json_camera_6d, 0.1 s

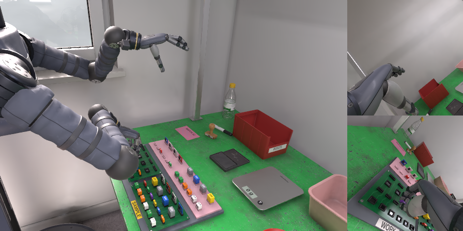R -173 156 1017, 11 96 26, 91 -20 36, 1, tips 15 38 124, 24 54 125, 7 54 125, -10 42 56, -22 42 51. L 1 -212 906, 63 62 47, -75 64 16, 96, tips 15 12 123, 21 -106 124, 4 -106 125, -13 -107 122, -28 -104 102. Base. Camera 1421, 3 -89 -46
{"right": {"position": [-0.173, 0.156, 1.017], "rotation": [-0.398, -0.202, 0.895, 0.911, -0.201, 0.360], "gripper": 0.001, "thumb": [0.015, 0.038, 0.124], "index": [0.024, 0.054, 0.125], "middle": [0.007, 0.054, 0.125], "ring": [-0.010, 0.042, 0.056], "little": [-0.022, 0.042, 0.051]}, "left": {"position": [0.001, -0.212, 0.906], "rotation": [0.201, 0.456, -0.867, -0.748, 0.642, 0.164], "gripper": 0.096, "thumb": [0.015, 0.012, 0.123], "index": [0.021, -0.106, 0.124], "middle": [0.004, -0.106, 0.125], "ring": [-0.013, -0.107, 0.122], "little": [-0.028, -0.104, 0.102]}, "base": [0.000, 0.000, 0.000]}

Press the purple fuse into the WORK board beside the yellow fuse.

{"right": {"position": [-0.173, 0.159, 1.019], "rotation": [-0.401, -0.217, 0.890, 0.911, -0.199, 0.362], "gripper": 0.000, "thumb": [0.016, 0.051, 0.119], "index": [0.022, 0.048, 0.123], "middle": [0.006, 0.048, 0.122], "ring": [-0.011, 0.042, 0.057], "little": [-0.021, 0.042, 0.051]}, "left": {"position": [0.001, -0.212, 0.906], "rotation": [0.201, 0.456, -0.867, -0.749, 0.642, 0.164], "gripper": 0.096, "thumb": [0.015, 0.012, 0.123], "index": [0.021, -0.106, 0.124], "middle": [0.004, -0.106, 0.125], "ring": [-0.013, -0.107, 0.122], "little": [-0.028, -0.104, 0.102]}, "base": [0.000, 0.000, 0.000]}
